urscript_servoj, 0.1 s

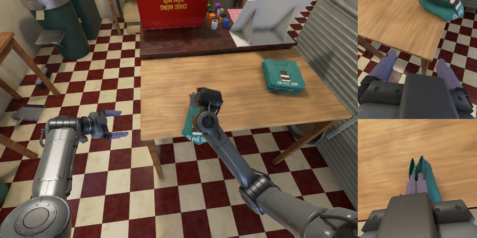R joints 19 12 -6 102 48 -80 -18, 609 -381 915, 60 -28 -75, -43 -90 0, 5. L joints 71 -17 61 13 31 -76 -145, 686 -36 888, 0 -82 -57, -97 15 -21, 93. Torso joints 386. Base. Head -32 56. Camera 220 -38 1507, 47 -30 -83, -53 -85 0
servoj([0.3236, 0.2010, -0.1107, 1.7790, 0.8315, -1.3899, -0.3082]) # right
rq_move(243) # right
servoj([1.2405, -0.2893, 1.0667, 0.2200, 0.5461, -1.3321, -2.5226]) # left
rq_move(4) # left
set_torso([0.386])
set_base([0.000, 0.000, 0.0000])
set_head([-0.5597, 0.9763])

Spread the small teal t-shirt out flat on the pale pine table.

servoj([0.3658, 0.1895, -0.0895, 1.7115, 0.8088, -1.4212, -0.3141]) # right
rq_move(247) # right
servoj([1.2407, -0.2888, 1.0662, 0.2194, 0.5450, -1.3326, -2.5214]) # left
set_base([0.000, 0.000, 0.0005])
